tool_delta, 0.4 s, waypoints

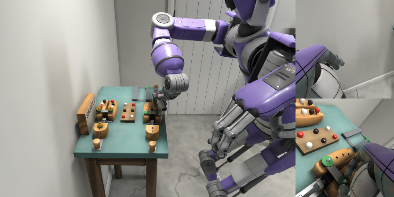R 50 524 735, 0 100 1, -37 -1 93, 9, tips 18 29 107, 18 63 108, 6 44 64, -10 42 57. L 172 241 266, 0 100 0, 99 0 17, 96, tips 15 12 123, 21 -106 124, 4 -106 125, -13 -107 122. Base. Camera 573, 0 52 85, 100 0 0

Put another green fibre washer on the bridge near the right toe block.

R500500500500500500497t499501499i500498499m500500501r500500501 L500500500 B500500500
